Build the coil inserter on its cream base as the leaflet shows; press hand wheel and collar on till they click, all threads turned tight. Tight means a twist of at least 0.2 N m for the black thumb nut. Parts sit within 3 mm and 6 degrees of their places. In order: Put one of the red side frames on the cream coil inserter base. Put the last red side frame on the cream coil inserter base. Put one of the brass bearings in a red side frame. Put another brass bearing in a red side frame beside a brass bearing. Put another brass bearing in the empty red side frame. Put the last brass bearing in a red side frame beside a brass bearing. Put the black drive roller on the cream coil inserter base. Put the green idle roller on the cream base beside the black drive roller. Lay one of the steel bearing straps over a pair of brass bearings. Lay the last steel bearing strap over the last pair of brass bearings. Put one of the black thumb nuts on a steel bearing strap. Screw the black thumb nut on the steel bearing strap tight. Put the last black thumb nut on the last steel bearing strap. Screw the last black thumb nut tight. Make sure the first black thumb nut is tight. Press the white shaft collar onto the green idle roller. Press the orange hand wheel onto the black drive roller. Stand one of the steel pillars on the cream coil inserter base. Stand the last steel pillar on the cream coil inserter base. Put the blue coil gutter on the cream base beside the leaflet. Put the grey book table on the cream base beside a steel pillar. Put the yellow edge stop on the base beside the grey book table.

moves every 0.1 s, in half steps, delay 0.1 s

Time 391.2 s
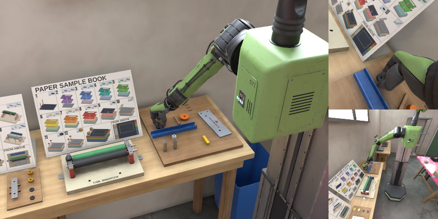C535 R490753573500600499425500566011t515525624i516559625m507544569r490541561e554648547

R497464508509506496500
R494444510515510495500m500500497r500501498
R493430503522512494500
R494424483522510496500t501509498i502491497m500500497r500501498
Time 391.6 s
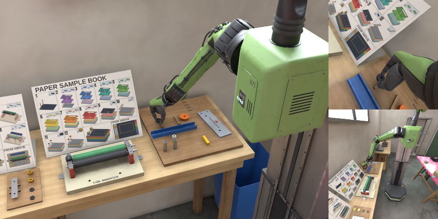C535 R490746575502600506428498569011t515525624i516559626m507544567r490541558e551640552

R494428456521506497500t501511498i502489496r500501499
R494444423513500498500t501512497i502487495r500501499
R494462394502492499500t501514497i502486495m500501499
R488482382488484499500t501517496i502485495
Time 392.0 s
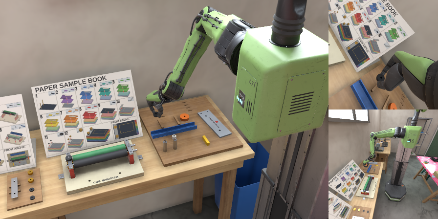C535 R488731564505598519430489571011t515525624i516558625m507545564r490542557e540625556

R479496382480478501500t502518495i503484494r500501499
R475500392477478502500
R474496404479478503500t502515496i503485494
R478492422484482503500t501513497i502486495
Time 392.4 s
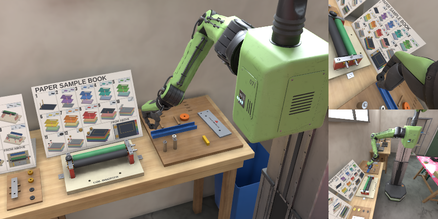C535 R483730541502600507421497561011t516526624i516559626m507545563r490543556e542628555

R482492440488486503500t501508498i501491497m500500499
R488494466493492503500t500507499i500492498
Rm500499500
Rr500499501
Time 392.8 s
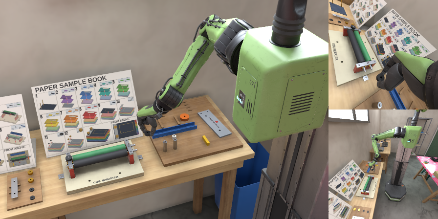C535 R480728530500600500416499554012t516525624i516559626m507545562r490543556e544632554

hold
B501500500
B510500500
B525500500
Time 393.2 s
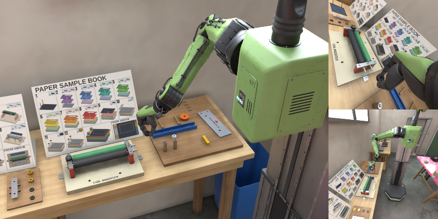C535 R480728530499600500416499554012t516525625i516559626m507545563r490543557e543632554

B539500500
B544500500
B539500500
B526500500
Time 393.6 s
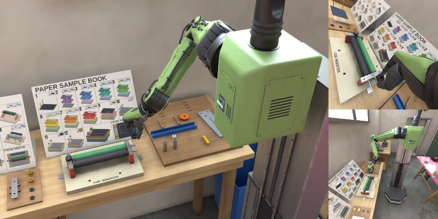C535 R464728525500600500416500554012t516525625i516559626m507545563r490543557e531632550

hold
hold
hold
hold
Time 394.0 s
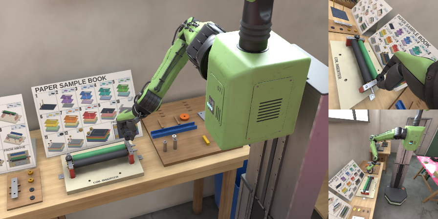C535 R462728524499600500416499554012t516525625i516559626m507545563r490543557e524632548

hold
hold
hold
hold
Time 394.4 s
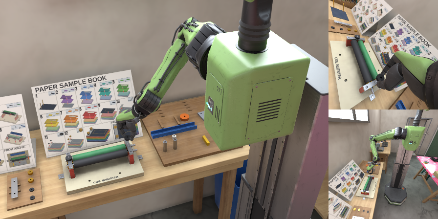C535 R460728524500600500416500554012t516525625i516559626m507545563r490543557e525632548

hold
hold
R495514504
R495524509502500499500
